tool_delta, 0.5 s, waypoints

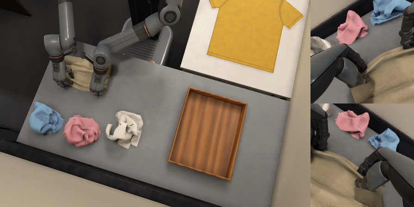R -441 1147 361, 16 99 -6, -24 -2 -97, 17, tips 17 28 124, 24 58 125, 6 65 124, -14 62 121. L -305 1147 326, -16 99 7, 19 -4 98, 15, tips 17 -29 124, 25 -60 125, 6 -62 124, -14 -63 121. Base. Camera 1165, 0 98 20, 100 0 0

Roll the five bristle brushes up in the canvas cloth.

R499493502501500500483t500509500i500491499m500491501r500490500 L498505502498500500485t500490500i499512499m500510500r500508500 B500500500
